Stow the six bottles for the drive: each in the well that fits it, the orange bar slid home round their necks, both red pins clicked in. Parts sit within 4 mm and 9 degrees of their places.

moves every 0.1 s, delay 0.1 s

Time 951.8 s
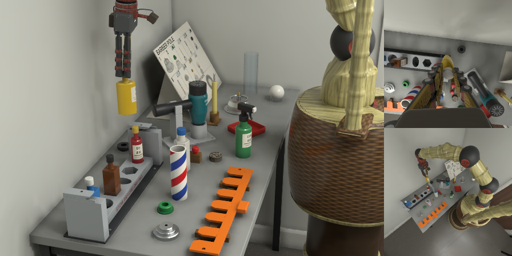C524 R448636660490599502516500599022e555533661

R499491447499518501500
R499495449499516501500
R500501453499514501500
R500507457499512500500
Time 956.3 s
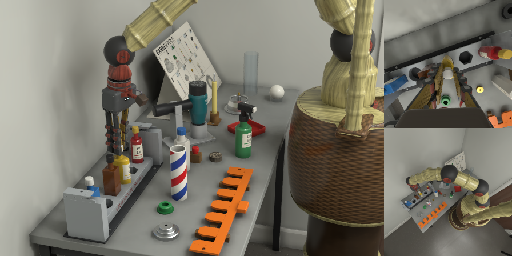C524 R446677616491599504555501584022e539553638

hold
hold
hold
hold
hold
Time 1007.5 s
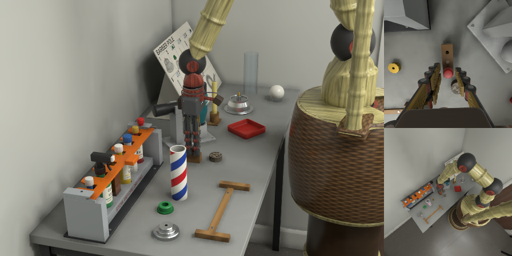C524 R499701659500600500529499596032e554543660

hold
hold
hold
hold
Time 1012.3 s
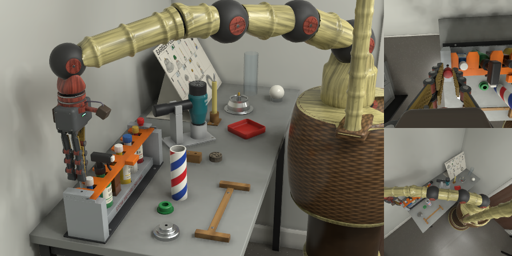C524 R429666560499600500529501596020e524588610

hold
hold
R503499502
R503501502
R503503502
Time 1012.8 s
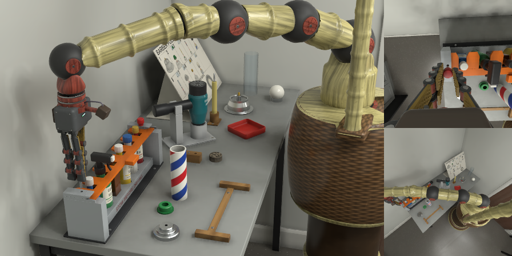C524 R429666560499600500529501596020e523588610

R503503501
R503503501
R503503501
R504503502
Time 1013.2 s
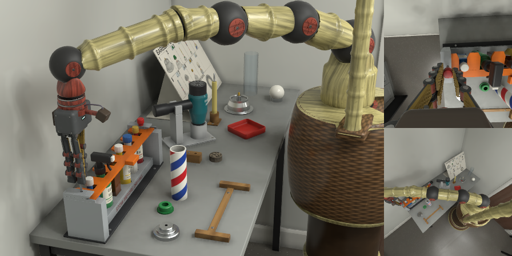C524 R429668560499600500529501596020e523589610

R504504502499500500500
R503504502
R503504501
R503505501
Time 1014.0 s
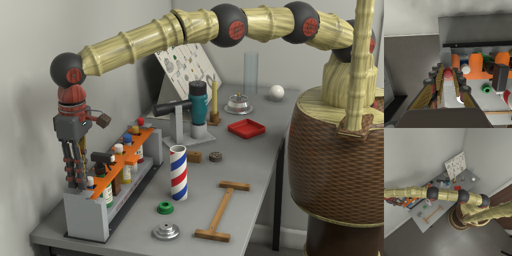C524 R429671560499600499529501596020e523591610

R503508501
R503510501
R503511501
hold
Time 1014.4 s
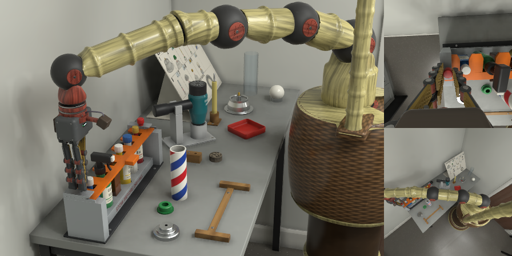C524 R429672560499600499529501596020e522592610

hold
R504501501
R504498501
R504496501
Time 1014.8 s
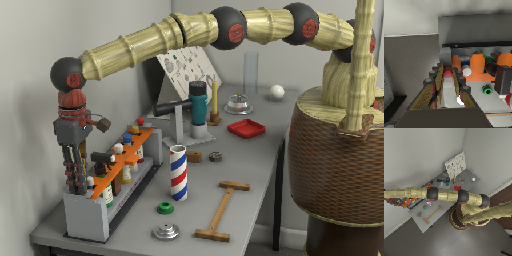C524 R429674560499600499529501596020e522593610

R504494501
Re496517497
hold
hold
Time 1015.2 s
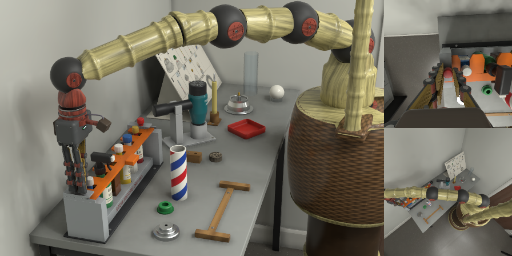C524 R429674560499600499529501596020e523591610

R504497502
hold
hold
hold
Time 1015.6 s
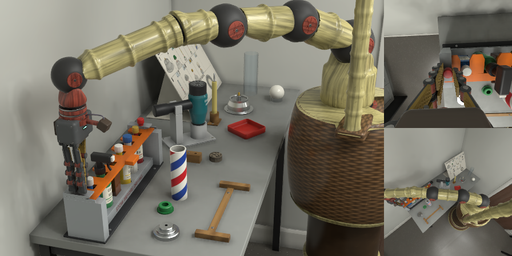C524 R429674560498600499529501596020e523591610

hold
R504498502
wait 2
R504498502500500500500
R504498502500500500510
R504498502500500500509
hold
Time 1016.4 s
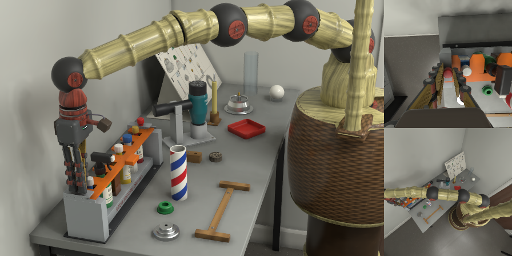C524 R429674560498600499529502596020e523590610

hold
hold
hold
R502496501
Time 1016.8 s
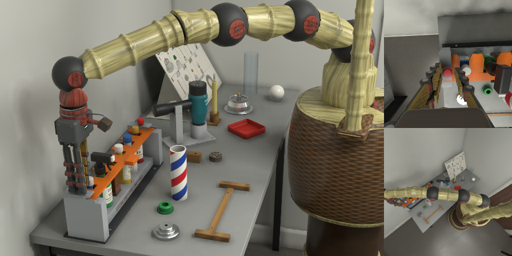C524 R429674560498600499529502596029e523590610

R503487501
R503477501500500500500
R504469501
R508468500500500500540
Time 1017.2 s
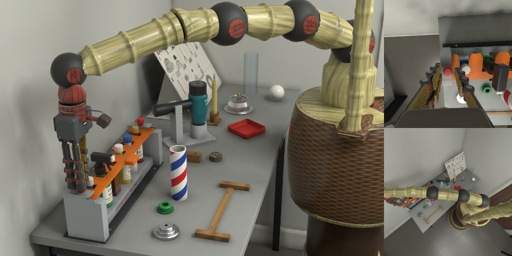C524 R429672560499600499529501596029e523589610

R517469496500500500540
R530470493500500500540
R541469490500500500540
R545467489500500500540
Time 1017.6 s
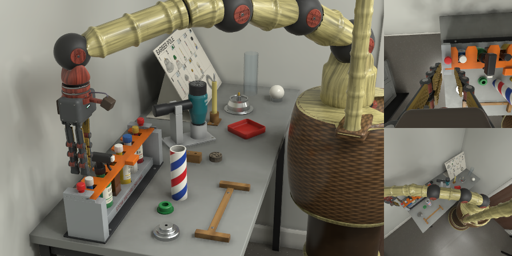C524 R432660559499600499529502596029e528578610

R542470489501500500540
R534477491501500499540
R522485494500500499540
R513491497500500499540
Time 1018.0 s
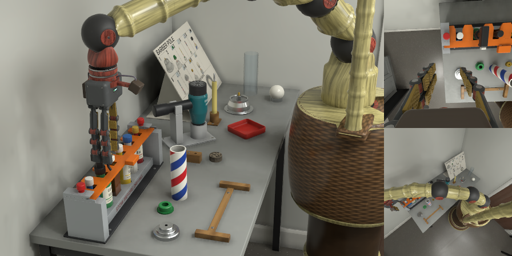C524 R450648554498600499529501596060e540561610

R507495500
hold
hold
hold
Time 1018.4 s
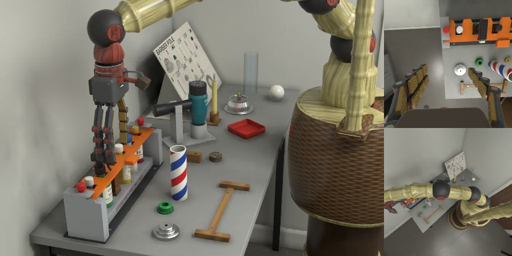C524 R453646553499600499529501596095e542558610

hold
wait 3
R501497500
R500497500
R500497500
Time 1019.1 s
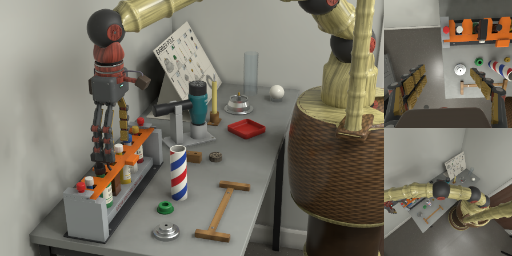C524 R453646553499600499529501596100e542558610

hold
hold
hold
hold
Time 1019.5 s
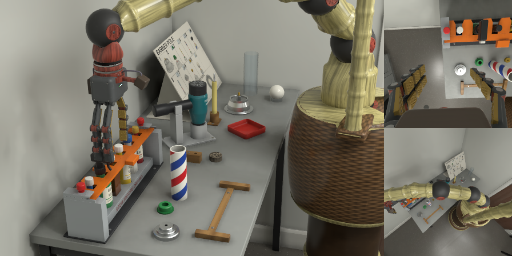C524 R453646553499600499529501596100e541559610

hold
hold
hold
hold
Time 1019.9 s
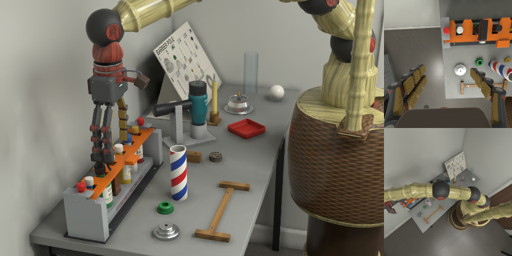C524 R453646553499600499529501596100e541559610

done
